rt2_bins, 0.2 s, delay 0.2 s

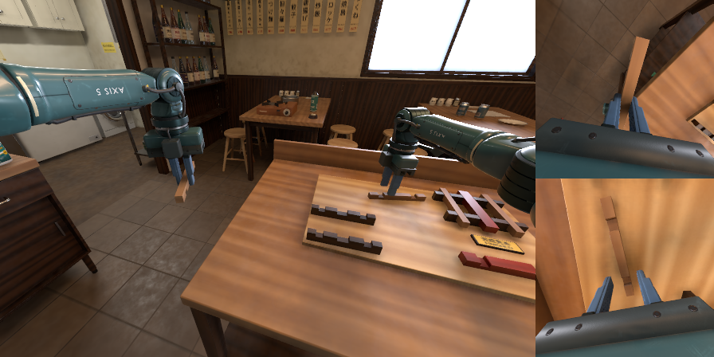R 561 -508 58, 0 -1 -100, -96 29 0, 42. L 578 78 154, -1 -1 -100, -7 -100 1, 15. Base. Head -13 31. Camera 117 -20 414, 84 -19 -52, -22 -97 0

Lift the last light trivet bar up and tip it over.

0 128 128 124 128 128 128 250 128 128 128 128 128 128 255 128 128 128 128 128
